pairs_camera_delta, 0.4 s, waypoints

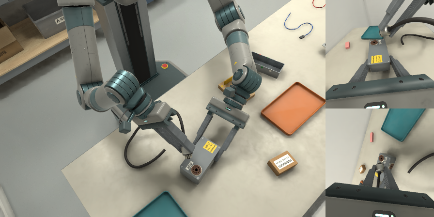R 67 115 734, 66 66 37, -58 14 80, 31. L 141 137 811, -47 87 10, -79 -47 39, 73. Camera 787, -8 -55 -83

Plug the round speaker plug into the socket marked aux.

R: position x=+14 y=+12 z=-20 rotation rx=+26.2 ry=+20.1 rz=+12.1 grip=-10 | L: position x=+0 y=-1 z=+0 rotation rx=-0.1 ry=-0.4 rz=+0.4 grip=-11
